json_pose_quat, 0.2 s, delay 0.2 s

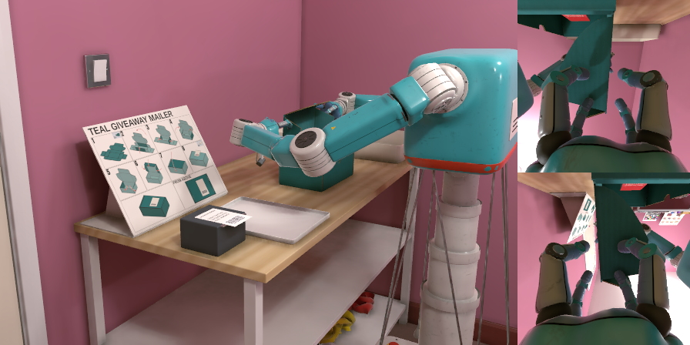R 526 -154 176, 6 98 -16, -70 16 70, 55, tips 0 -35 123, 34 0 123, 0 34 123, -35 0 123. L 537 106 172, -4 -98 -18, 71 10 -70, 54, tips 0 35 123, 35 0 123, 0 -33 123, -35 0 123. Base. Camera -304 1642 535, 50 -82 -27, -86 -52 0
{"right": {"position": [0.526, -0.154, 0.176], "rotation": [0.265, -0.273, 0.713, 0.589], "gripper": 0.055, "thumb": [0.000, -0.035, 0.123], "index": [0.034, 0.000, 0.123], "middle": [0.000, 0.034, 0.123], "ring": [-0.035, 0.000, 0.123]}, "left": {"position": [0.537, 0.106, 0.172], "rotation": [0.232, 0.309, 0.704, -0.596], "gripper": 0.054, "thumb": [0.000, 0.035, 0.123], "index": [0.035, 0.000, 0.123], "middle": [0.000, -0.033, 0.123], "ring": [-0.035, 0.000, 0.123]}, "base": [0.000, 0.000, 0.000]}

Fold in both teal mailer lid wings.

{"right": {"position": [0.525, -0.138, 0.176], "gripper": 0.056, "index": [0.035, 0.000, 0.123], "middle": [0.000, 0.035, 0.124]}, "left": {"position": [0.534, 0.088, 0.172], "gripper": 0.058, "thumb": [0.000, 0.034, 0.123], "middle": [0.000, -0.037, 0.123]}}
